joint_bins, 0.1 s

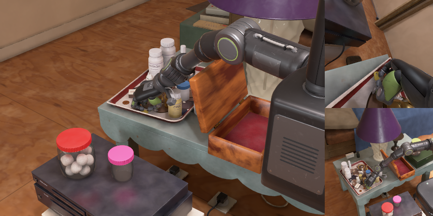R joints 102 6 -11 54 67 -17 -98, 673 -231 424, 15 -26 -95, 89 46 1, 5, tips 19 34 96, 22 62 96, 6 49 68, -12 46 62, -26 44 56. Torso joints 386. Camera -131 650 1190, 54 -65 -54, -78 -62 -3

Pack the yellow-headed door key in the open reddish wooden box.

125 131 132 122 125 122 116 15 128 128 128 128 128 128 128 128 128 128 128 129 128 128 129 128
